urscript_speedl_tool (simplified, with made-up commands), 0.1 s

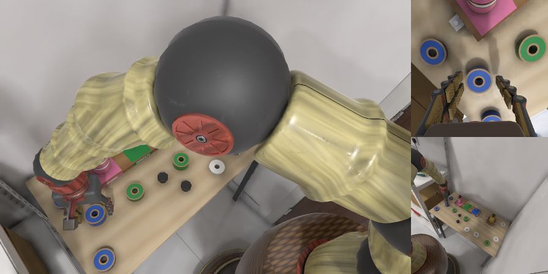R -220 752 237, 1 100 0, 99 -1 16, 68. Base. Camera 793, 10 82 56, 99 -12 0

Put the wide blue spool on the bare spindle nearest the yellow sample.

speedl(in_tool([0.002, -0.002, 0.043, 0.00, 0.00, 0.00]), a=5)
rq_move(124)
set_base([0.000, 0.000, 0.00])
